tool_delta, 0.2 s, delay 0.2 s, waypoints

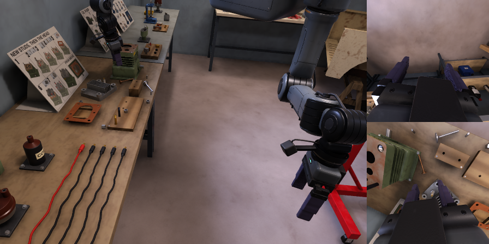R -299 516 1271, 10 97 23, 50 15 -85, 49. L 324 480 408, -11 99 -6, -26 -9 -96, 94. Base. Camera 673, 5 57 82, 100 -8 0

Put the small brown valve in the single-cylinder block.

R497478580489521486500 L500500500 B500500500
